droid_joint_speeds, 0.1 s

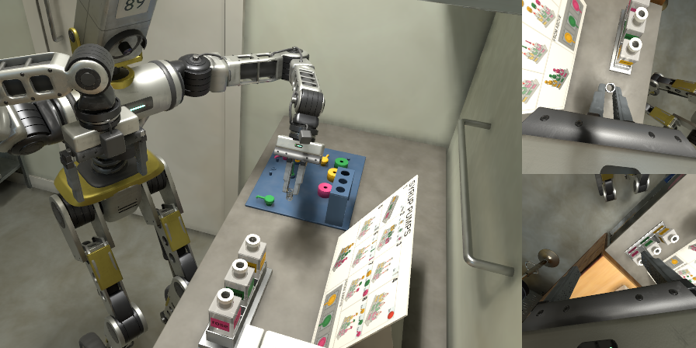R joints 144 41 -111 102 -49 98 -123, 364 -175 403, 0 0 -100, 0 100 0, 110. L joints 79 76 -74 118 -80 68 -19, 417 240 210, 25 -43 -87, -86 -50 0, 15. Torso joints 378. Base. Camera 1006 -431 920, -58 55 -60, 67 74 5

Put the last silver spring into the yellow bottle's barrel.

[-0.01, 0.00, 0.00, 0.01, -0.01, -0.01, 0.00, 0.00, -0.01, -0.83, -0.07, 0.04, -0.58, -0.02, 0.91, 0.89, 0.003, 0.000, 0.000, 0.00]
